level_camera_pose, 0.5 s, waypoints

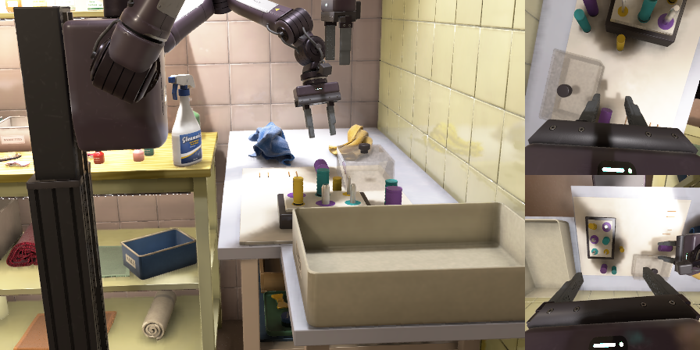R 157 108 1250, 0 100 0, -13 0 99, 110. L 146 313 1443, 12 95 -28, -98 7 -19, 45. Base. Camera 457, -1 28 96, 100 2 0
R539527563500600500487500599110 L537578611512595472402507481045 B500500500

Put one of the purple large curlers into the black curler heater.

L539588628500599512400500498045
